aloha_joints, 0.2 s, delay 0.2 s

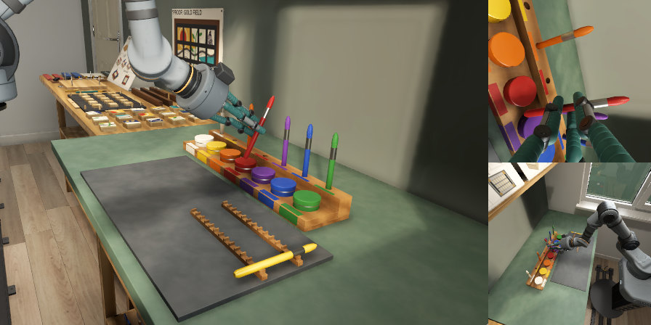R joints 47 -61 38 131 31 -55 72, 692 -48 936, 84 0 -54, 47 49 74, 19. Torso joints 736. Base. Camera 183 -732 1158, 54 77 -34, 83 -56 5
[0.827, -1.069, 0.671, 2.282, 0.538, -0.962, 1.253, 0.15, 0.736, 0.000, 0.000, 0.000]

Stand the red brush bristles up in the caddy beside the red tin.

[0.901, -1.257, 0.956, 2.174, 0.826, -1.545, 1.506, 0.00, 0.736, 0.000, 0.000, 0.000]
